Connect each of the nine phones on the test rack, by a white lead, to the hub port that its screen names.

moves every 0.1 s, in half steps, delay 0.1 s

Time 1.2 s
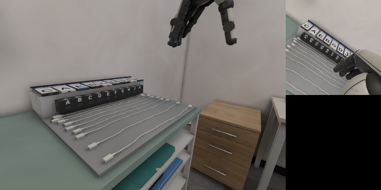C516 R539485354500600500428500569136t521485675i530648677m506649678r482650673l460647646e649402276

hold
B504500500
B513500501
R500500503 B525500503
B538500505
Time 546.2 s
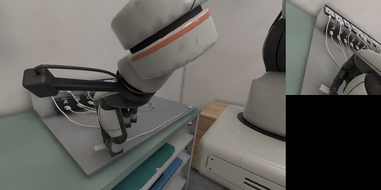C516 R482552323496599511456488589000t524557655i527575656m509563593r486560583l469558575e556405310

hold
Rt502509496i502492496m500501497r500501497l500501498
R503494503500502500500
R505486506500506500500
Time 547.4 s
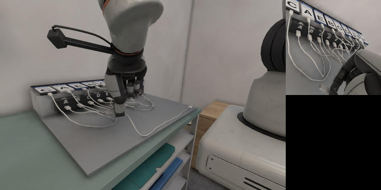C516 R484540350502600509485491598000t524557655i526575657m509564589r486561580l469559573e562403319

R498474603501528499500
R504476603504528499500t503517490i503484490
R513480605504530499500t503518490
R523486601501528499500i503483490
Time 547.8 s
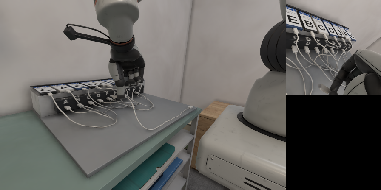C516 R485534375505600507508492599000t525557655i528575657m509564589r486561580l469559573e560404325

R529490601501528499500t502519489i502483489
R533494600503528497500i502482488
R536494603503528497500t503520488i503481488
R536496603501528499500
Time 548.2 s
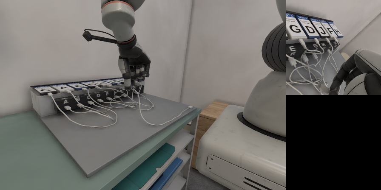C516 R492533397508600504529494596000t524558655i527575657m509564589r486561580l469559573e556405331

R536496603503528500500
R536496600503528497500
R538496599503530497500
R536500600501530499500
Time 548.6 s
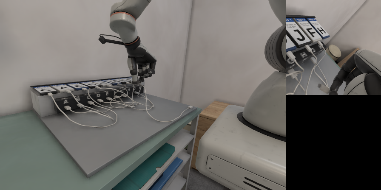C516 R500532419509600502549494587000t524558655i527574657m509564589r486561580l469559573e552408341

R539504600501528499500
R539508600501528499500
R539514598501528499500
R539518598501526499500
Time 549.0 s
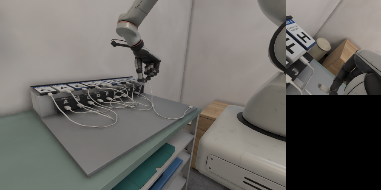C516 R508533440509600498566495575000t524558655i527574657m509564589r486561580l469559573e547414354

R532518593501524499500
R521516584501520499500
R506514571503514500500
R493510554503508500500
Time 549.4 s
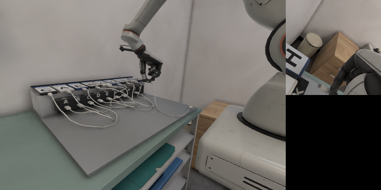C516 R513537459509599496577496564000t524558655i527574657m509564589r486561580l469559573e543424367

R487506536
R488502522
R493500512503500500500
Rt503516491i503485491m500500499r499501499l501501499
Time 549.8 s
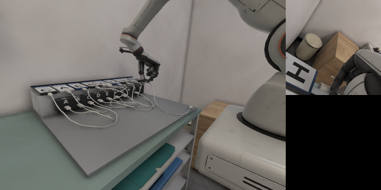C516 R511538465510599496578495562000t524558655i527574657m509564589r486561580l469559573e541429371

Rt502512494i502489494m500500498r499502498l500501498
Rt502510495i502491495l500501499
Rr500500499
Rm500500501l501499501
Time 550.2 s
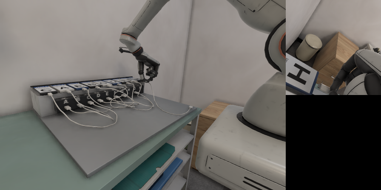C516 R511538465510599497578495563000t524557656i527574657m509564588r485562578l468560571e540429371

hold
R502498496
hold
hold
hold
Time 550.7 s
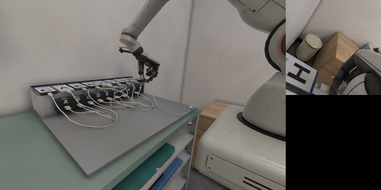C516 R511538464510599497578495563000t524557656i527574657m509564589r486561579l468559572e541428371

R500496500
R499494501
R497496503
R494498505
R494498505
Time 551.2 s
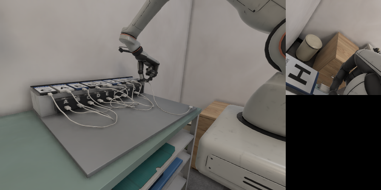C516 R510538465509599497578495562000t524557656i527574657m509564589r486561579l468559572e540429371

R494498505
R497498506500498500500
R497498506499496501500t501511494i501490494r500500501
R496496507500496503500t502513493i502488493
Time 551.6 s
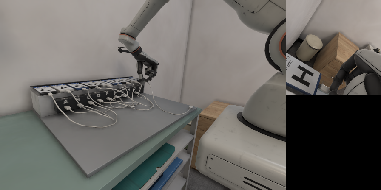C516 R509538466510599496577495563000t524557656i527575657m509564589r486561579l468559572e540430372

R494496508t502515492i502486492
R491496508500498500500t503517490i503484490
R487496509500498500500t503519489i500482489
R486498508
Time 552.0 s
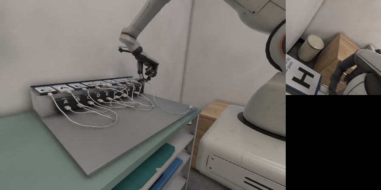C516 R508538468509600496577496564000t522558656i528575657m509564589r486561580l468559572e539431373

R490498507t505519488i503481487
Rt506520488i504480487
hold
hold
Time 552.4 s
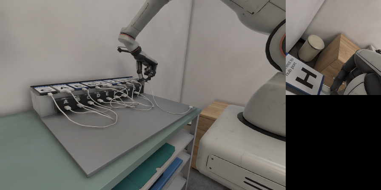C516 R508538468509600496577496564000t521559656i526575658m509564589r486561580l468559572e539431373

R491498505
R490498507
R488496508
hold
R490496510
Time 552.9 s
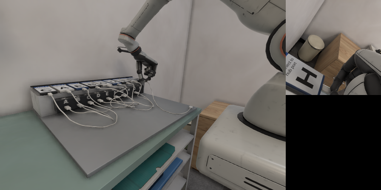C516 R508538468509600496577496564000t521559656i526575658m509564589r486561580l468559572e539432373

hold
hold
R493496504
R496496501
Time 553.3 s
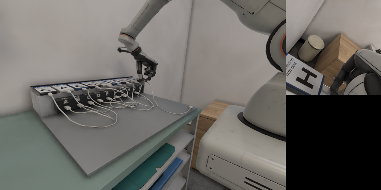C516 R508538468509600496577496564000t521559656i526575658m509564589r486561580l468559572e539431373

R497496500t505513491i503487490m500500503r500499502l501499502
Rt504500497i501499496m500498509r500497509l501498504
Rt503491499i499509499m500496512r500498507l501497510
Rt504490500i499510500m499498512r500498511l501498506
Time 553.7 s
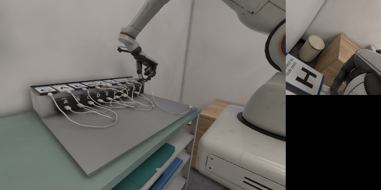C516 R508538468509600496577496564000t522558654i527576656m510563594r486559585l469558575e539431373

Rt502489501i498510501r500499507
R500498500t502493501i499504501r500498505l501500502
Rt500499500i499500500m500501502r500500502
Ri500499500r500500501l500500502
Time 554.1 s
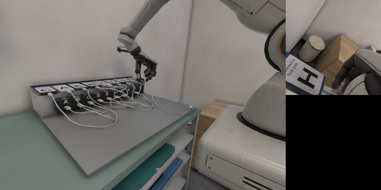C516 R507538468509600496576496565006t525546655i525586657m509561604r486557593l470556581e539431373

Rl500500503
Rm500500501
R501496499t500501500
R503492497
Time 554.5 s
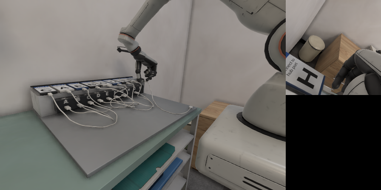C516 R507538468509600496576496565004t525548655i525586657m509562605r486557594l469556584e539431373

R504484496
R507476493
R515470489
R519468485
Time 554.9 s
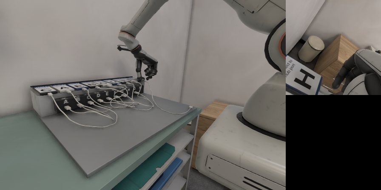C516 R508534467509600496576496565004t525549655i525586657m509561605r486557594l469556585e541428371

R520480481500506500500
R521490478500512500500
R529498467501520499500
R541498456503528497500
